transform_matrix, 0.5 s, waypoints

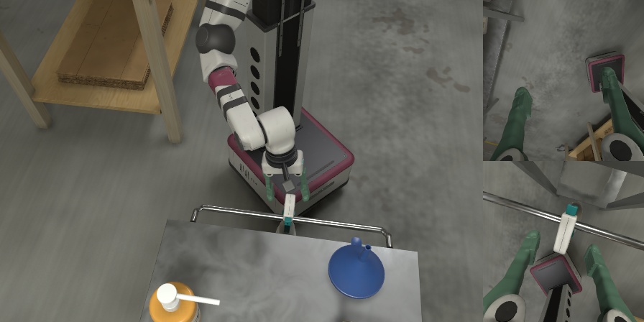R 425 -408 867, 25 1 -97, -67 -72 -18, 67. L 533 383 1120, 0 0 -100, 0 -100 0, 100. Camera 810 -794 1800, -46 31 -83, 59 81 -3
right matrix: 0.696 -0.673 0.250 0.425 -0.697 -0.717 0.008 -0.408 0.174 -0.180 -0.968 0.867; gripper: 0.067
left matrix: 1.000 0.000 -0.001 0.533 0.000 -1.000 0.000 0.383 -0.001 0.000 -1.000 1.120; gripper: 0.100

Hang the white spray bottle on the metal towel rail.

right matrix: 0.696 -0.674 0.246 0.411 -0.698 -0.716 0.013 -0.408 0.168 -0.181 -0.969 0.949; gripper: 0.085
left matrix: 1.000 0.000 0.000 0.532 0.000 -1.000 0.000 0.383 0.000 0.000 -1.000 1.120
